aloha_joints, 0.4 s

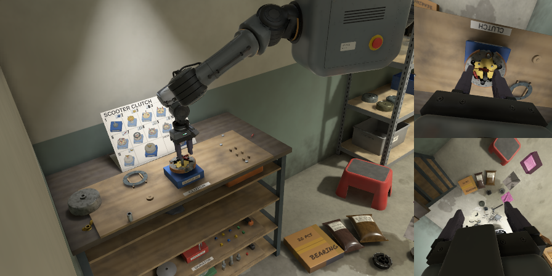R joints -46 124 18 98 -55 18 123, 453 -485 360, 0 0 -100, 0 -100 0, 94. L joints -49 59 25 100 -65 -24 96, 198 556 143, 0 -1 -100, -35 94 0, 44. Torso joints 649. Base. Camera -985 657 899, 85 -15 -50, -21 -98 -7
[-0.850, 1.034, 0.428, 1.750, -1.142, -0.419, 1.679, 0.46, -0.797, 2.159, 0.322, 1.711, -0.959, 0.321, 2.141, 1.00, 0.649, 0.000, 0.000, 0.000]

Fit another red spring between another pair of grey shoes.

[-0.812, 1.019, 0.359, 1.675, -1.081, -0.421, 1.608, 0.42, -0.798, 2.160, 0.323, 1.711, -0.959, 0.320, 2.142, 1.00, 0.649, 0.000, 0.000, 0.000]
